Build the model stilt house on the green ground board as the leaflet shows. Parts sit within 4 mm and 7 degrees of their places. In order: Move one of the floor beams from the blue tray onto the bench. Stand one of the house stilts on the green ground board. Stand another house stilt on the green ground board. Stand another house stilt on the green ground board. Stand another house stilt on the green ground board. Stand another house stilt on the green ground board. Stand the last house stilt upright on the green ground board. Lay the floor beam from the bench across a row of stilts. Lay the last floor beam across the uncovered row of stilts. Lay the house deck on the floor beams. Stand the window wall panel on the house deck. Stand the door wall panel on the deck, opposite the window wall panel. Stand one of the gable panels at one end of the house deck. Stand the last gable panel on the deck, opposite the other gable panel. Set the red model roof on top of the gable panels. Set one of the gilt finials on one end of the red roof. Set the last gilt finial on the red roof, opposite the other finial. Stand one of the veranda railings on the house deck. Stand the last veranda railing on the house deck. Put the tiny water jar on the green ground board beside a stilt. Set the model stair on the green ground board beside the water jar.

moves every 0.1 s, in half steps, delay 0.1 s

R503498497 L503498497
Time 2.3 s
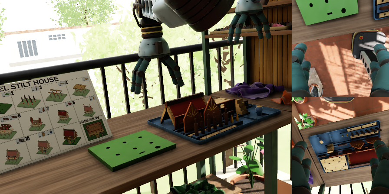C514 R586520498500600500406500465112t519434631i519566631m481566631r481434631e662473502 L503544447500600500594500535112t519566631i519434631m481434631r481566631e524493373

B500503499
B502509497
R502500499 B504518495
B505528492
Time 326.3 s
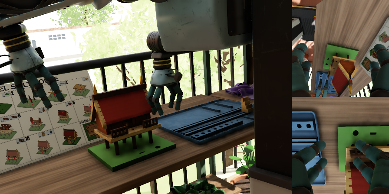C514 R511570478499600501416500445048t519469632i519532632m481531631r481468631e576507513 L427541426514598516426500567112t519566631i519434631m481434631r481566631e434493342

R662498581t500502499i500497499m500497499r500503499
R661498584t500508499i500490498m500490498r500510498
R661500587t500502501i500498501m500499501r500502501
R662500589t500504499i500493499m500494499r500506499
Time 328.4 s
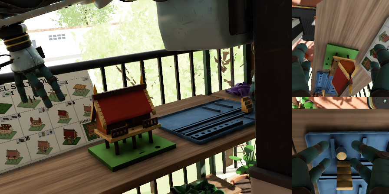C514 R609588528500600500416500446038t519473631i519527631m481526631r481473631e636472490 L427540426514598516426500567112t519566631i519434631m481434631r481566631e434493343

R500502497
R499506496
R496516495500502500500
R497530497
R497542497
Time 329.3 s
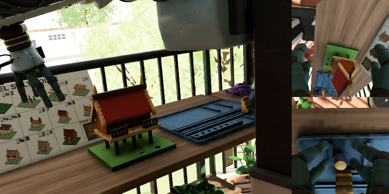C514 R609595528500600500415500447038t519473631i519527631m481526631r481473631e634476494 L427540426514598516426500567112t519566631i519434631m481434631r481566631e434493343

R502502499
Rt500506500i500495500m500495500r500505500
hold
Rt500506500i500495500r500505500
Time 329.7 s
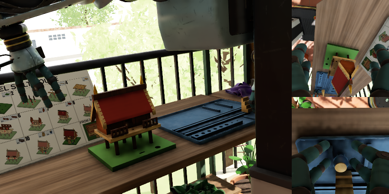C514 R609596528500600500415500447033t519476632i519525631m481524631r481475631e633477495 L427540426514598516426500567112t519566631i519434631m481434631r481566631e434493343

Rt500506500i500495500m500495500r500505500
Ri500495500m500495500r500505500
Rt500502500i500498500m500499500r500501500
Rt500503498i500494498m500494498r500507498
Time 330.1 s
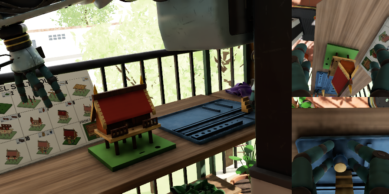C514 R609596528500600500415500447021t519482631i519519631m481521631r481479631e633477495 L427540426514598516426500567112t519566631i519434631m481434631r481566631e434493343

Rt500500499i500498500m500496500r500505500
Rm500495500
Rt500499501r500506500
Rm500494499r500506499
Rr500507498
Rm500493498
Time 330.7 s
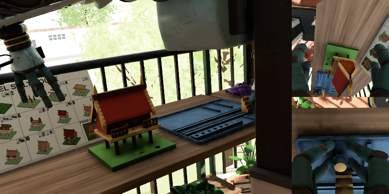C514 R609596528500600500415500447018t519483631i519517631m481520632r481480632e633476495 L427540426514598516426500567112t519566631i519434631m481434631r481566631e434493343

Rm500492498r500508498
Rr500508498
Rm500491498r500509497
Rm500490497r500510497
hold
Rm500489497r500511497
Rr500511496
Rm500488496r500512496
hold
Rm500487496r500513496
R500500497
R497500497m500486495r500514495
hold
Rm500485495
R500500497r500515495
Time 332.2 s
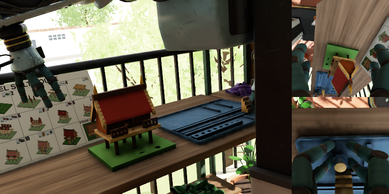C514 R609596528500600500415500447018t519483631i519517631m481520632r481480632e633477495 L427540426514598516426500567112t519566631i519434631m481434631r481566631e434493343

Rm500485495r500516494
Rm500484494
Rr500517494
R502494499m500483494
R502482499r500517493
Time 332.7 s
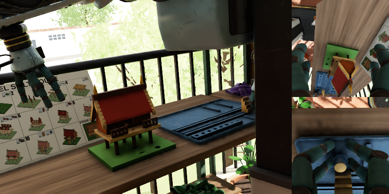C514 R608596528500600500415500447018t519483631i519517631m481520632r481480632e633477495 L427540426514598516426500567112t519566631i519434631m481434631r481566631e434493343

R495464494r500518493
R486446486m500482493
R467444470r500519493
R446456451m500481493e515482477
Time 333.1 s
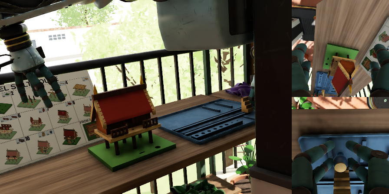C514 R607591527500600500415500447018t519483631i519517631m481520632r481480632e635474493 L427540426514598516426500567112t519566631i519434631m481434631r481566631e434493343

R421474430
R397488414m500480492r500520492
R380496402
R367498397r500521492
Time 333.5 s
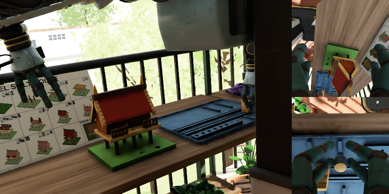C514 R595587516501600500415501447018t519483631i519517631m481519632r481480632e636472490 L427540426514598516426500567112t519566631i519434631m481434631r481566631e434494343

R362498397m500479492
R360498398m500479491r500522491
R358498402m500478491
R358498405500498503500r500523491
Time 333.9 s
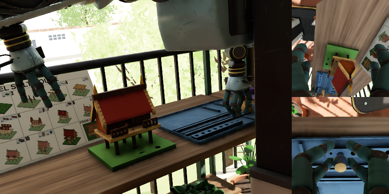C514 R573587501501600500415501447018t519483631i519517631m481519632r481480632e631479497 L427540426514598516426500567112t519566631i519434631m481434631r481566631e434494343

R353498409e392594564
R353498411m500477491e373594559
R350496414m500477490r500524490
R350496417
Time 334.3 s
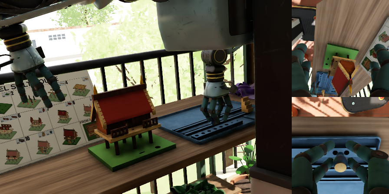C514 R550587487500600500416500446018t519483631i519517631m481519632r481481632e616493508 L427540426514598516426500567112t519566631i519434631m481434631r481566631e434494343

R347498419m500476490r500525490
R347498422
R348498427m500475489r500525489
R350496432r500526489
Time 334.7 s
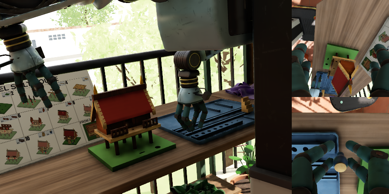C514 R526587475501600500416501446018t519483631i519517631m481519632r481481632e592507512 L427540426514598516426500567112t519566631i519434631m481434631r481566631e434493343

R365504441e358538467
R387514451m500474489
R418524464m500474488r500527488
R451530479
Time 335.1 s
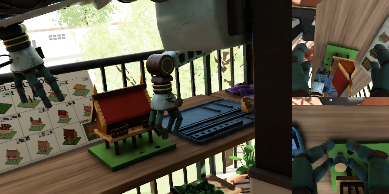C514 R505588466501600500416501446018t519483631i519517631m481519632r481481632e569515508 L427541426514598516426500567112t519566631i519434631m481434631r481566631e434493342

R475526489m500473488
Rr500528488
Rr500528487
Rm500472487r500529487
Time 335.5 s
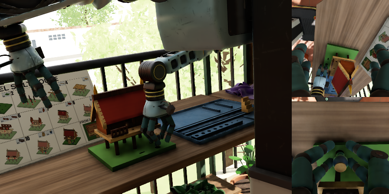C514 R500592464500600500416500446018t519483631i519517631m481519632r481481632e562517505 L427540426514598516426500567112t519566631i519434631m481434631r481566631e434493342

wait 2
Rm500471486r500529486
Rr500530486
R504498502
Rm500470486
hold
Rm500470485r500531485
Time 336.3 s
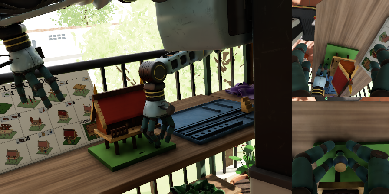C514 R500592464500600500416500446018t519483631i519517631m481519632r481481632e563517505 L427541426514598516426500567112t519566631i519434631m481434631r481566631e434493342

Rm500469485
Rr500532485
hold
Rm500468484r500532484
R504500499
R506502501r500533484
R506506501m500467483r500533483
R504508502
R503510500
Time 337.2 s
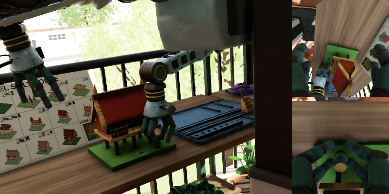C514 R501592464500600500416500446018t519483631i519517631m481519632r481481632e563517505 L427541426514598516426500567112t519566631i519434631m481434631r481566631e434493342

R502510499501498502500m500466483
R502512499m500466482r500534482
R502512499
R503512500500500500500m500465482
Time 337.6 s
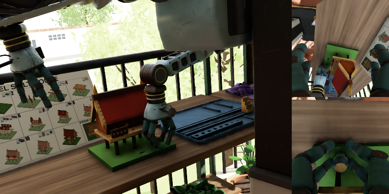C514 R501594464499600501416500445018t519483631i519517631m481519632r481481632e563518504 L427541426514598516426500567112t519566631i519434631m481434631r481566631e434493342

R503512500
R503512500m500465481r500535481
R503510500
Rm500464481
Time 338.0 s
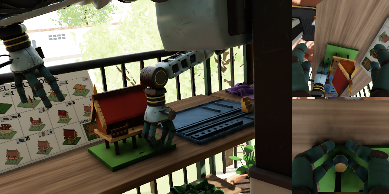C514 R501596464500600501416500445018t519483631i519517631m481519632r481481632e563519504 L427541426514598516426500567112t519566631i519434631m481434631r481566631e434493342

R503504500m500464480
Rr500536480
R503502500
Rm500463480
R503500500m500463479r500536479
Rr500537479
hold
Rm500462479
hold
Rr500537478
Rt500489500i500511500m500472483r500528483
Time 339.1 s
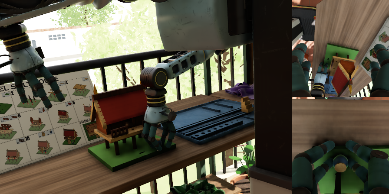C514 R501597464500600501416500445018t519483631i519517631m481519632r481481632e563519503 L427541426514598516426500567112t519566631i519434631m481434631r481566631e434493342

Rt500487500i500513500m500475485r500524485
Rm500477487r500522487
Rm500479488r500520488
Rm500481490r500519490
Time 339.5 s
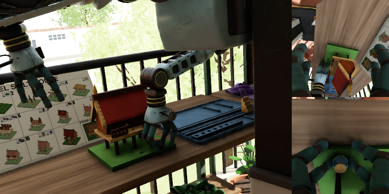C514 R501597464500600501416500445041t519471631i519528631m481519630r481481629e563519503 L427541426514598516426500567112t519566631i519434631m481434631r481566631e434493342

Rm500483491r500517491
Rm500485493r500516493
Rm500487494r500514494
Rm500488495r500512496
Rm500490496r500510497
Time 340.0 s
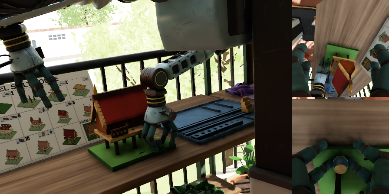C514 R501597464500600501416500445044t519470631i519530631m481520628r481480628e563519503 L427541426514598516426500567112t519566631i519434631m481434631r481566631e434493342

Rm500491497r500508498
Rm500493498r500506499
Rm500495499r500505499
Rm500497500r500503500
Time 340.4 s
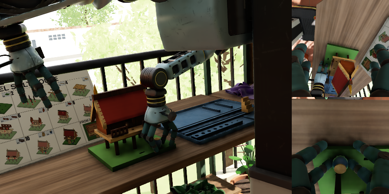C514 R501597464500600501416500445044t519470631i519530631m481520628r481479629e563519503 L427541426514598516426500567112t519566631i519434631m481434631r481566631e434493342

Rm500499501r500502500
Rm500500501r500500501
Rm500502501r500499501
Rm500503501r500497501
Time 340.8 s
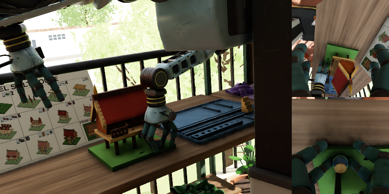C514 R501597464500600501416500445044t519470631i519530631m481521630r481478630e563519503 L427541426514598516426500567112t519566631i519434631m481434631r481566631e434493342

Rm500505501r500496501
Rm500507501r500493501
hold
Rm500504500r500495500
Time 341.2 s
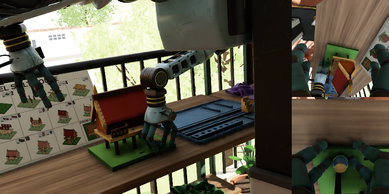C514 R501597464500600501416500445044t519470631i519530631m481527631r481474631e563519503 L427541426514598516426500567112t519566631i519434631m481434631r481566631e434493342

R503498500
hold
Rm500501500
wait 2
R502484499
R504466499
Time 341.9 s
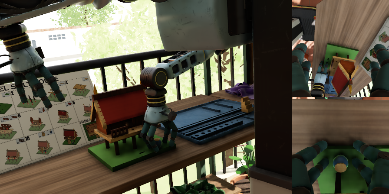C514 R501597464500600501416500445044t519470631i519530631m481530631r481470631e563519503 L427541426514598516426500567112t519566631i519434631m481434631r481566631e434493342

R514436504
R529414513
R556412526
R583426543
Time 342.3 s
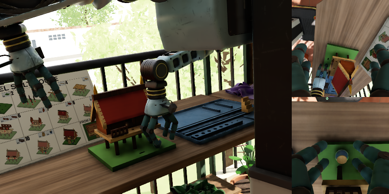C514 R502589465499600501416500446044t519470631i519530631m481530631r481470631e565516506 L427541426514598516426500567112t519566631i519434631m481434631r481566631e434493342

R612452560
R637474573
R651488585
R656496591
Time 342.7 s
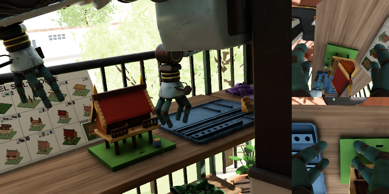C514 R517579473499600501416499446044t519470631i519530631m481530631r481470631e581509512 L427541426514598516426500567112t519566631i519434631m481434631r481566631e434493342

R656498596
R654500598
R653500602500502497500
R648498606
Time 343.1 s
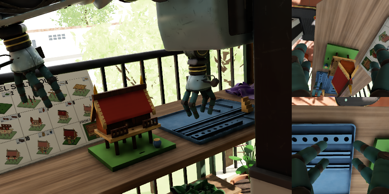C514 R541579488499600500416499445044t519470631i519530631m481530631r481470631e609497511 L427540426514598516426500567112t519566631i519434631m481434631r481566631e434493342

R645498611
R643498612
R640498615
R638498619e553448445
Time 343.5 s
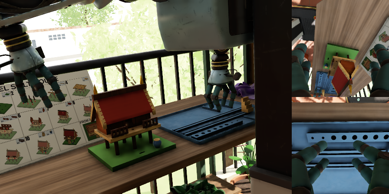C514 R563579505500600500416499446044t519470631i519530631m481530631r481470631e627482501 L427540426514598516426500567112t519566631i519434631m481434631r481566631e434493342

R634498623
R629498624
R616502614
R600506601
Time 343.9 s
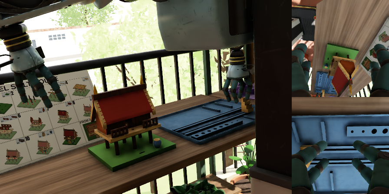C514 R584579524500600500416499446044t519470631i519530631m481530631r481470631e634475493 L427540426514598516426500567112t519566631i519434631m481434631r481566631e434493343

R575508578
R552508556
R530506530
hold
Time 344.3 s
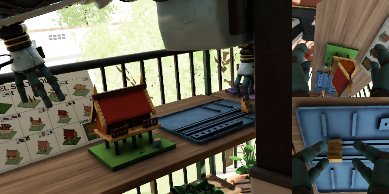C514 R598580538499600500416499446044t519470631i519530631m481530631r481470631e634474493 L427540426514598516426500567112t519566631i519434631m481434631r481566631e434493343

hold
hold
hold
hold
hold
